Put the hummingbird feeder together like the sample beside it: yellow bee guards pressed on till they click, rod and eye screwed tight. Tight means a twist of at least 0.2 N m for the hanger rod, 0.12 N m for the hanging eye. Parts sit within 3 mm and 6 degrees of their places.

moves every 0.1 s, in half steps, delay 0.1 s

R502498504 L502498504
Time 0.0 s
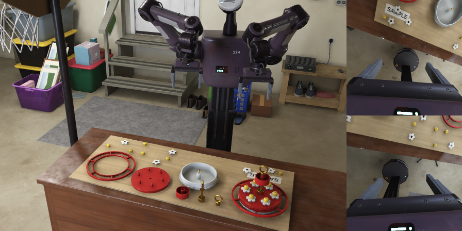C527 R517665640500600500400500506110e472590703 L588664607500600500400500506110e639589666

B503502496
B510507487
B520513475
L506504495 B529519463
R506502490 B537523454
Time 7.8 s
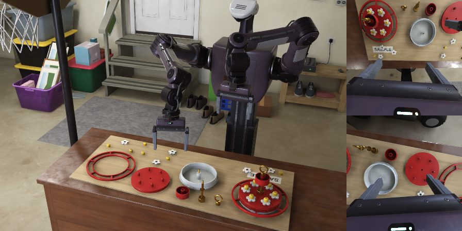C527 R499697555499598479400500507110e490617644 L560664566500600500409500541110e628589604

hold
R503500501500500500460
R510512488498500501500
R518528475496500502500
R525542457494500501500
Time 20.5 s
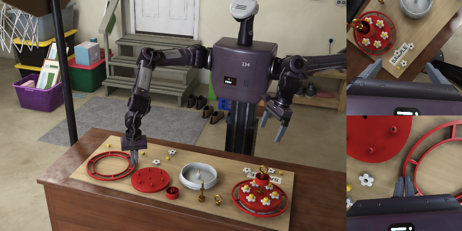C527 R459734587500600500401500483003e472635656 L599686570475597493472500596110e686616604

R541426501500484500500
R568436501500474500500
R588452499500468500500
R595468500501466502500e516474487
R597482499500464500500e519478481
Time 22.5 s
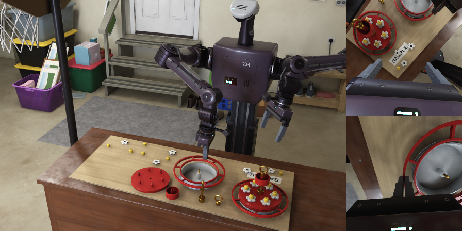C527 R537726584500600500465500406003e494626637 L599686570475597493472500596110e686616603

hold
hold
hold
R497500504
hold
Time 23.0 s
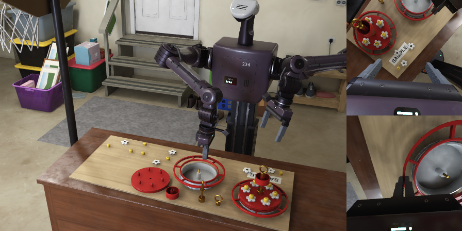C527 R537726584500600500465500406003e494626637 L599686570475597493472500596110e686616604

hold
R499498503
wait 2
R504502503499504498500
R506508503499506498500
R505516504498504501500
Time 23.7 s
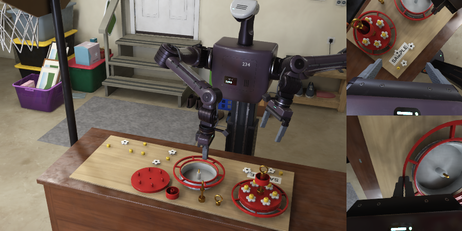C527 R538727584500600500463501407003e494627637 L599686570475597493472500596110e686616604

R502520504
R499520503
R499518503
R497510504
hold
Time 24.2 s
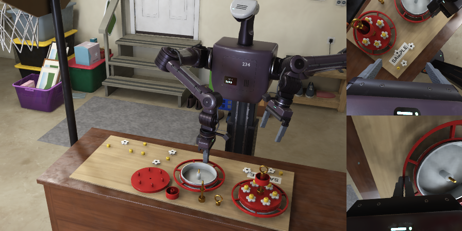C527 R538732584500600500462500407003e495630635 L599686570475597493472500596110e686616604

R499500503
hold
R499498503500500500512 L499498503500500500460
Re505496497 L499498503500500500460
L499498503500500500460
hold
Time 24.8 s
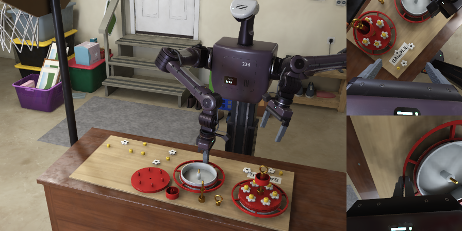C527 R538732584500600500462500407012e495630635 L599686570475597493472500596110e686616603

L500498504500500500460
L498498505500500500460
L497498504500500500469
hold
hold
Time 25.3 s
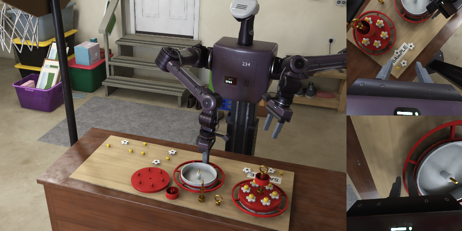C527 R538732584500600500462500407015e495630635 L599686570475597493472499596048e686616603

hold
R500496504 L499502503499498498500
R500484504 L501522497500494496500
R496468502500502500500 L500546491502488490500
R479450495500508500500 L498570483506480486500
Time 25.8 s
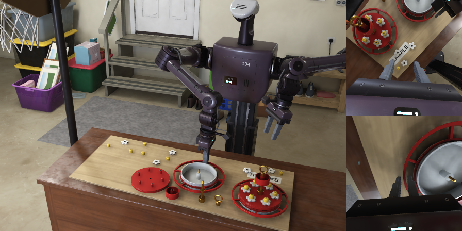C527 R538729584500600500462500408015e494628636 L599691569479598493467500595048e683615601

R459442486500514500500 L499586476507474483500e439510448
R433454476499520498500 L499592476508474480500
R414470468500526500500 L498592479509474482500e434530447
R405484466500530500500 L497592481506478486500e444542453
R405494466500530500500 L499588485506482490500e448538462
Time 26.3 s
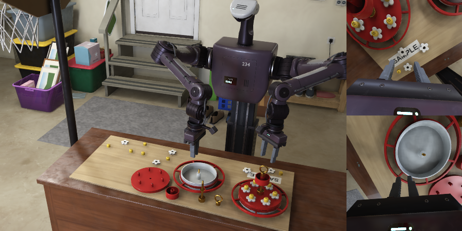C527 R519718577500600500443500418015e489624641 L599717562497600498446500584048e667621588

R405498466500530500500 L503570492503488494500e461530473
R407502465500532500500 L502548499501494497500e479530482
R409508469500530500500 L501522502500498500500e490524489
R414516470498528501500
R437524479498520501500
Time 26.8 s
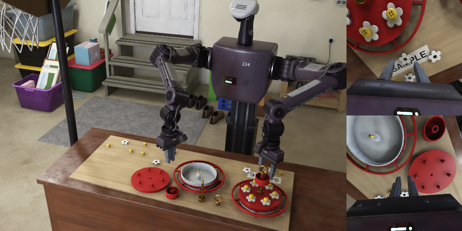C527 R494720566501600500422501437015e490629639 L599728560500600500441500581048e663627584

R465528489499512503500
R485518497
hold
R500498504500500500500
hold
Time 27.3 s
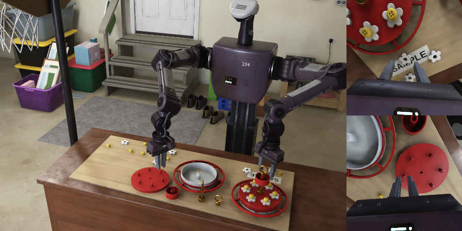C527 R489724564500600500419500441015e491633637 L599728560500600500441500581048e663627584

hold
L499500503
hold
R502500504
R503500505 L497498504
hold
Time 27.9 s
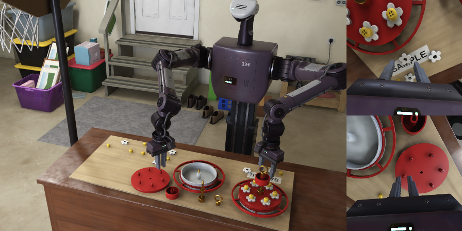C527 R489725564500600500419500441015e491633637 L599728560500600500441500581048e662627584

hold
hold
R497510506500492500500
R496522509500484500500
R497536508
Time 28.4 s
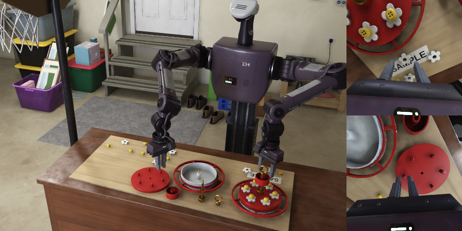C527 R489727565500600501423500437015e491634637 L599728560500600500441500581048e662627584

R498540505499496498500
R500526504
hold
hold
hold
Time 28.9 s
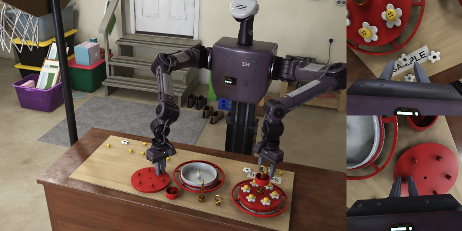C527 R489733565500600500424501435015e491637637 L599728560500600500441500581048e662627584

hold
R500500504500500500484
hold
hold
hold
hold
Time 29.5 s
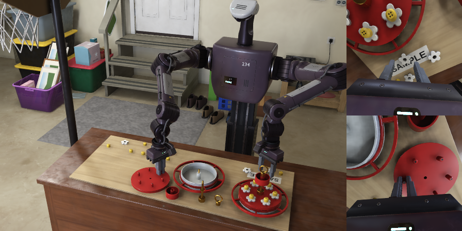C527 R489733565500600500424501435009e491637637 L599728560500600500441500581048e662627584

hold
R500496504
R500486504
R502472504e508482498
R509448504498498501500
R520428508499492503500
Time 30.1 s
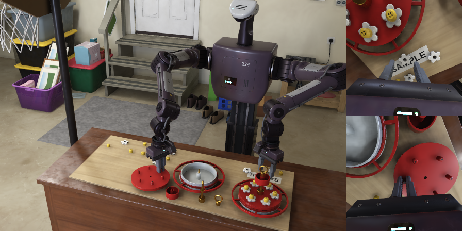C527 R489727565500600500424500435009e490633638 L599729560500600500441500581048e662628584

R544428511500484500500
R569442516500478500500
R586464518500472500500 L501500502
R593482519500470500500
R598494519500468500500
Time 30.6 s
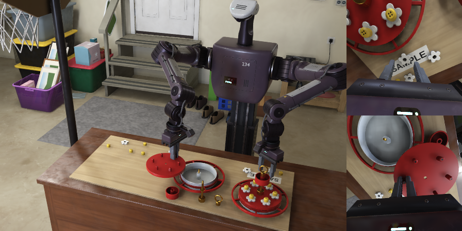C527 R508714569500600500440500420009e492623640 L599729560500600500441500581048e662628584

R597500517500468500500e531492482
R593508519500470500500e535494480
R586516518500472500500e534502478
R562524515500480500500
R534528509499488498500
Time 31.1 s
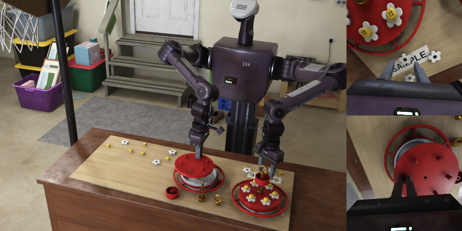C527 R532718573499600500463500407009e499623635 L599729560500600500441500581048e662627584

R512518505
hold
hold
hold
hold
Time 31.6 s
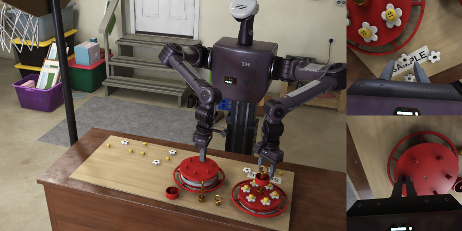C527 R534721573500600500465500406009e499624635 L599729560500600500441500581048e662627583

hold
hold
R496498502
hold
hold
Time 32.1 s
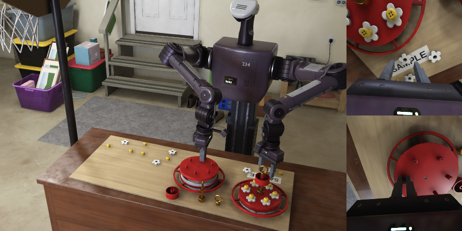C527 R533720573500600500465500406009e499624635 L599729560500600500441500581048e662627584

hold
R500510504 L497508504500492500500
R500520504 L496520502500484500500
R499526503 L496532502499488498500
R499526503 L497538504
R499516503 L499524503
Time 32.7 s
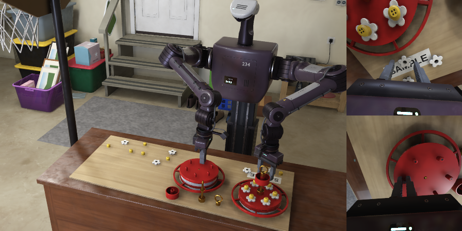C527 R534725573500600500465500406009e499627633 L598734560500600500435500576048e660631582

L500506504
hold
hold
R499498503500500500513 L499500503500500500460
L499500503500500500460
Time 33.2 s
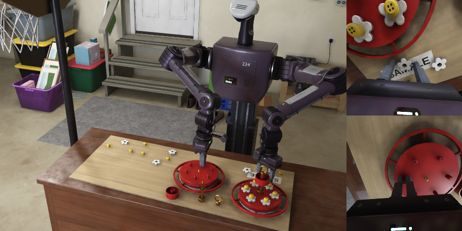C527 R534727573500600500465500406009e500628633 L598736560500600500435500576048e660631582

L499500503500500500460
hold
hold
hold
L499500503500500500460
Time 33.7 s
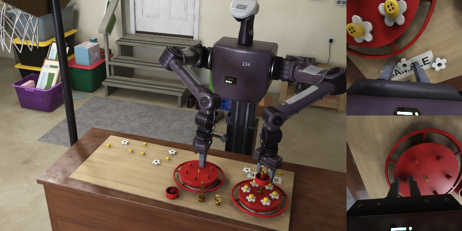C527 R534727573500600500465500406022e500628633 L598736560500600500435500576035e660632582

L499500503500500500490
R498496505 L499498503500500500490
R497482504 L499488503500500500490
R495466503500502500500 L497472504
R476466510500512500500 L488448502500502500500
